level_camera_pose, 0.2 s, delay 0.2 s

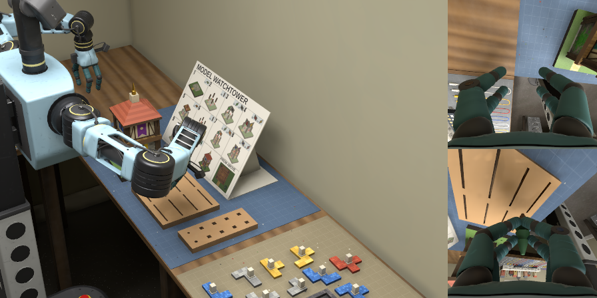R -166 1197 1676, -36 91 21, -51 0 -86, 0, tips 18 -9 128, 19 5 127, -19 15 131, -19 -14 131. L -460 1114 2137, 0 100 0, 60 0 -80, 50, tips 19 33 131, 19 -33 131, -19 -33 131, -19 33 131. Base. Camera 1305, 0 54 84, 100 0 0
R458799669464591521449500414000t500500500i500500500m500500500r500500500 L385779784500600500560500420050t500500500i500500500m500500500r500500500 B500500500

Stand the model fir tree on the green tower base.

R442799694464591523447500415003t500496501i500504502m500494498r500506498 Lt500500501m500501500r500499500
